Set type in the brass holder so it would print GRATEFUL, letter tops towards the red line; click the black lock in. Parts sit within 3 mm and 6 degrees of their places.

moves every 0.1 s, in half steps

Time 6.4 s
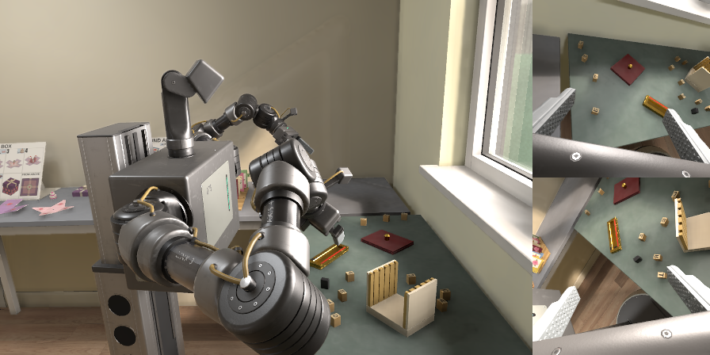C516 R522585456520566573569543442110e497563349 L531581606568560458459484410110e428568639

hold
R500498500 L500498500
R500492500e500492500 L500492500e500492500
R500484500e500484500 L500484500e500484500
R500476500e500476500 L500476500e500476500
R500468500e500470500 L500468500e499468502
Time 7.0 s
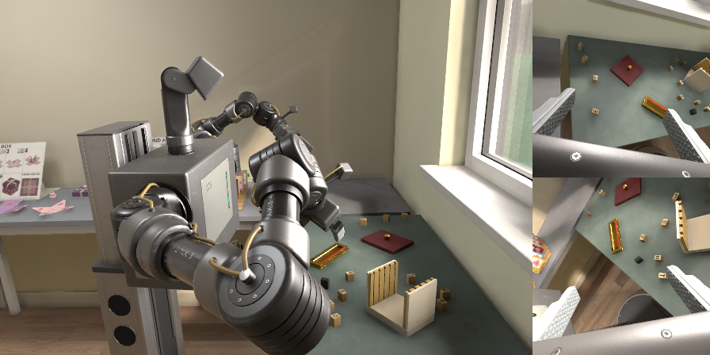C516 R522582456520566573569543442110e497560349 L531578606568560458459484410110e428565639

R500460500e500462500 L500460500e502462501
R500454500e500456500 L500454500e502458501
R498456499e500458500 L498456499e502460501
R498454499e500456500 L498454499e500456500
R500454500e500454500 L501454498e500454500
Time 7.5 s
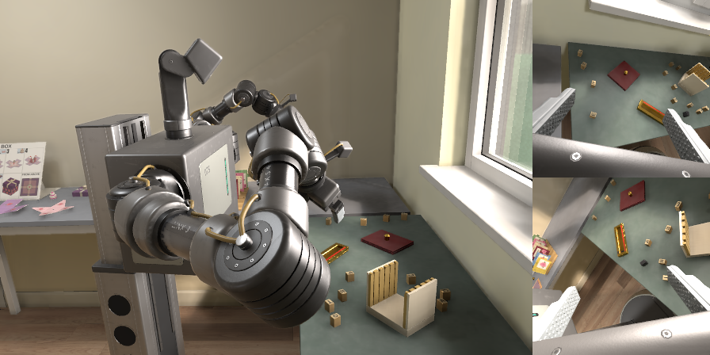C516 R522571456520566573569543442110e498549349 L531567606568560458459484410110e429555640

R500460500e500458500 L501460498e500458500
R500458500e500458500 L500456500e500458500
R500460500e500460500 L500458500e500460500
R500460500e500462500 L500460500e502460501
R500462500e500462500 L500462500e500462500
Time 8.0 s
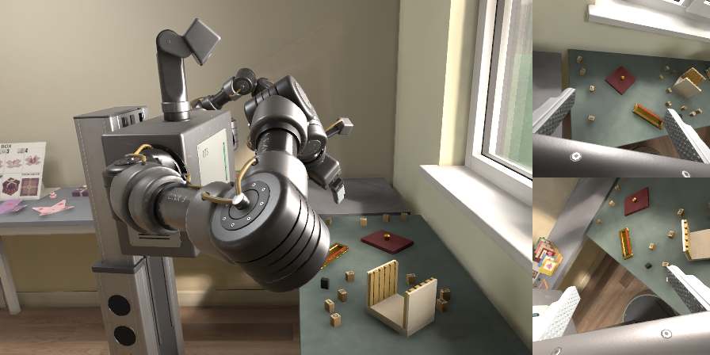C516 R522560456520566573569543442110e498539350 L531556606567561458459484410110e429544640

R500462500e500462500 L500460500e500462500
R501464498e500464500 L500464500e500464500
R499458498e500460500 L500460500e500458500
R498454499e500454500 L500454500e500454500
R500456500e500454500 L498454499e498454499
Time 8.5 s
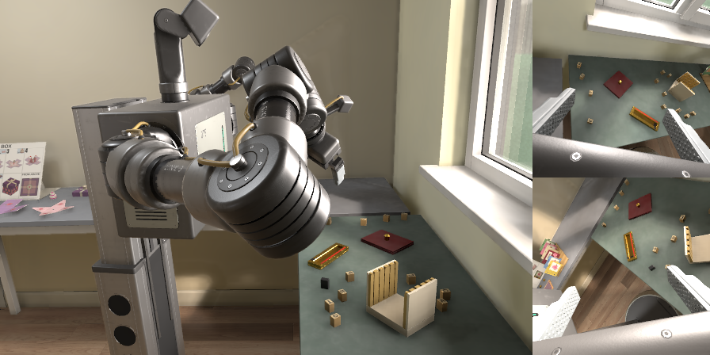C516 R522550456520566573569543442110e498529349 L532546606568560458459484410110e429534640

R500454500e500452500 L498454499e500454500
R500452500e500450500 L500452500e500452500
R500448500e500450500 L500450500e500450500
R500452500e500454500 L500452500e500452500
R500456500e500458500 L500456500e500456500
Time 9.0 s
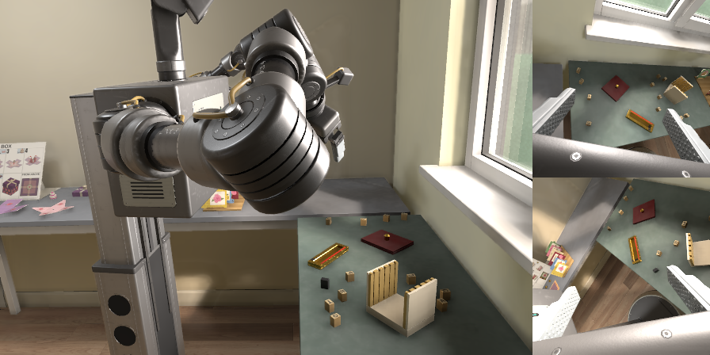C516 R522539456520566573569543442110e498517349 L531535606567561458459484410110e429522640

R500462500e500462500 L500462500e500462500
R500464500e500462500 L500462500e500462500
R500460500e500458500 L500458500e500458500
R500454500e500454500 L500454500e500454500
R498454499e500454500 L501454498e500454500
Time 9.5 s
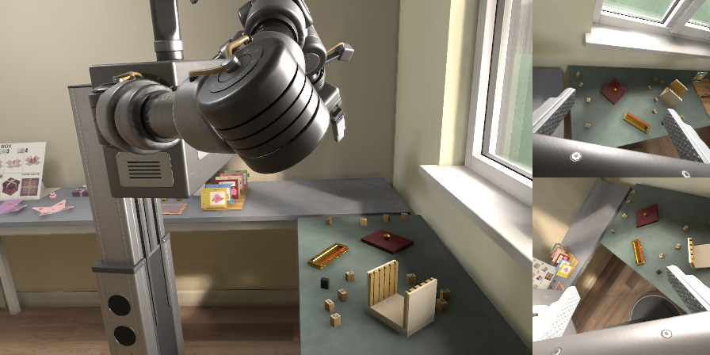C516 R522527456520566573569543442110e498506349 L531523606568560458459484410110e429511640

R498454499e500456500 L501456498e500456500
R500458500e500458500 L500458500e500460500
R502462501e500462500 L500462500e500462500
R500464500e500464500 L500462500e500464500
R500466500e500466500 L500466500e500466500
